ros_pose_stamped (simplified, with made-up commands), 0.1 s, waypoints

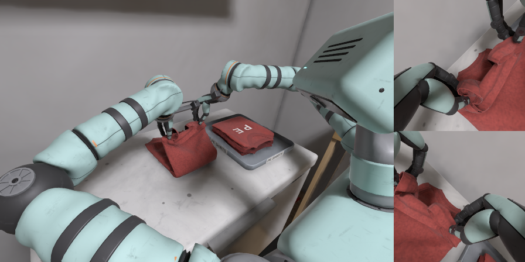R 581 -53 125, -5 16 -99, 99 13 -3, 0, tips 15 37 102, 17 50 106, 5 48 105. L 582 72 110, -6 -16 -99, -99 15 4, 0, tips 14 -35 103, 18 -47 104, 3 -48 103. Base. Camera 119 325 447, 67 -53 -51, -60 -80 5
right_pose: {position: {x: 0.5810, y: -0.0528, z: 0.1252}, orientation: {x: -0.656, y: -0.750, z: -0.043, w: 0.071}}
right_gripper: {position: 0.0000}
right_thumb: {thumb_x: 0.0149, thumb_y: 0.0374, thumb_z: 0.1024}
right_index: {index_x: 0.0173, index_y: 0.0502, index_z: 0.1057}
right_middle: {middle_x: 0.0050, middle_y: 0.0477, middle_z: 0.1054}
left_pose: {position: {x: 0.5823, y: 0.0720, z: 0.1101}, orientation: {x: 0.652, y: -0.753, z: 0.041, w: 0.074}}
left_gripper: {position: 0.0000}
left_thumb: {thumb_x: 0.0136, thumb_y: -0.0352, thumb_z: 0.1028}
left_index: {index_x: 0.0175, index_y: -0.0473, index_z: 0.1044}
left_middle: {middle_x: 0.0031, middle_y: -0.0481, middle_z: 0.1035}
base: {forward: 0.0000, left: 0.0000, turn_left: 0.000}

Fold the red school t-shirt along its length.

right_pose: {position: {x: 0.5794, y: -0.0532, z: 0.1258}, orientation: {x: -0.656, y: -0.750, z: -0.048, w: 0.068}}
right_thumb: {thumb_x: 0.0179, thumb_y: 0.0656, thumb_z: 0.0846}
right_index: {index_x: 0.0163, index_y: 0.0243, index_z: 0.0926}
right_middle: {middle_x: 0.0043, middle_y: 0.0358, middle_z: 0.0988}
left_pose: {position: {x: 0.5804, y: 0.0717, z: 0.1104}, orientation: {x: 0.652, y: -0.753, z: 0.043, w: 0.072}}
left_thumb: {thumb_x: 0.0148, thumb_y: -0.0509, thumb_z: 0.0956}
left_index: {index_x: 0.0168, index_y: -0.0354, index_z: 0.0994}
left_middle: {middle_x: 0.0036, middle_y: -0.0463, middle_z: 0.1027}
base: {forward: 0.0124, left: 0.0000, turn_left: 0.000}
